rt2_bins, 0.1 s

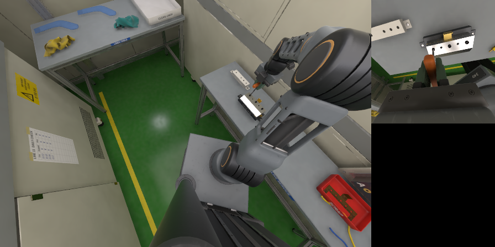R 472 -93 157, -1 0 -100, -77 -64 1, 15. Base. Camera -5 179 667, 35 8 -93, 22 -98 0

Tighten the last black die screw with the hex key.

0 128 128 127 128 128 148 255 128 128 128
